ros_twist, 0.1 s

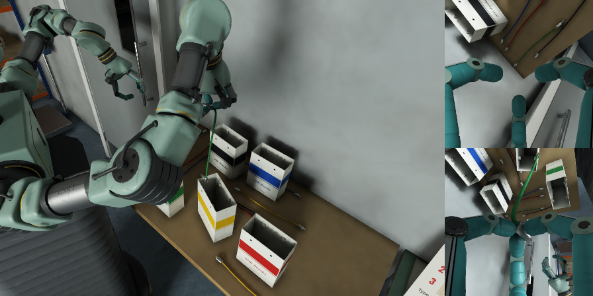R 509 -223 1398, 19 21 -96, -82 57 -4, 10, tips 0 -13 131, 13 8 132, -11 3 131. L 437 202 1217, 45 -25 -86, -89 -5 -46, 40, tips 0 28 133, 25 -14 133, -25 -14 133. Base. Camera 227 -730 1801, 40 62 -68, 87 -49 6

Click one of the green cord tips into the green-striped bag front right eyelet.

right_twist: {linear: {x: 0.000, y: 0.248, z: 0.006}, angular: {x: 0.34, y: 0.04, z: 0.09}}
right_gripper: {position: 0.000}
right_thumb: {thumb_x: 0.000, thumb_y: 0.000, thumb_z: 0.000}
right_index: {index_x: 0.000, index_y: 0.000, index_z: 0.000}
right_middle: {middle_x: 0.000, middle_y: 0.000, middle_z: 0.000}
left_twist: {linear: {x: 0.000, y: 0.000, z: 0.000}, angular: {x: 0.00, y: 0.00, z: 0.00}}
left_gripper: {position: 0.040}
left_thumb: {thumb_x: 0.000, thumb_y: 0.000, thumb_z: 0.000}
left_index: {index_x: 0.000, index_y: 0.000, index_z: 0.000}
left_middle: {middle_x: 0.000, middle_y: 0.000, middle_z: 0.000}
cmd_vel: {linear: {x: 0.000, y: 0.000}, angular: {z: 0.00}}
